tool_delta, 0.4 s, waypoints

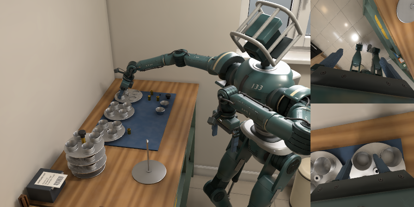R -252 969 1759, -42 90 8, 14 -2 99, 64. L 246 786 1017, 0 100 0, -46 0 89, 110. Base. Camera 1021, -2 51 86, 100 4 0

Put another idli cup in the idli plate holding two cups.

R493490466500499499500
